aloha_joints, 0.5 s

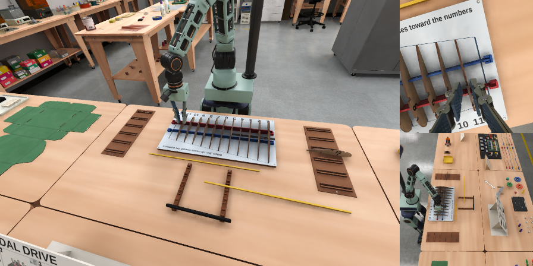R joints -7 14 -36 126 12 43 -36, 359 -160 58, 0 -1 -100, -1 -100 1, 19. Torso joints 412. Base. Camera 1010 140 611, -70 -23 -68, -25 97 -7
[-0.128, 0.243, -0.634, 2.205, 0.204, 0.748, -0.636, 0.14, 0.412, 0.000, 0.000, 0.000]

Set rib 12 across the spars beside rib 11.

[-0.364, 0.193, -0.603, 2.209, 0.151, 0.786, -0.102, 0.14, 0.412, 0.000, 0.000, 0.000]
